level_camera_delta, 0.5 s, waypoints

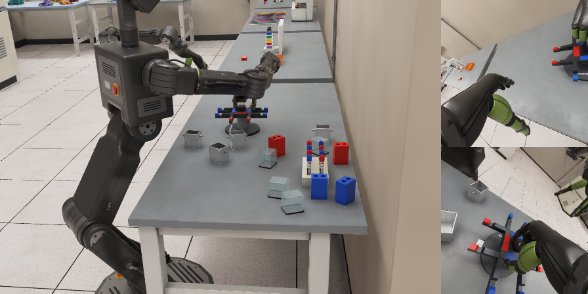R 69 649 1985, -1 100 -1, -95 0 30, 34, tips 15 14 124, 17 82 126, 6 44 74, -10 40 66, -22 39 59. L -141 559 2185, 0 100 0, -84 0 -54, 96, tips 15 12 123, 21 -106 124, 4 -106 125, -13 -107 122, -28 -104 102. Base. Camera 1606, -2 38 92, 100 5 0

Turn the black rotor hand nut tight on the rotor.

R516500527500500500499t500500500i498499500m500500500l501500500 L500500501 B500500500
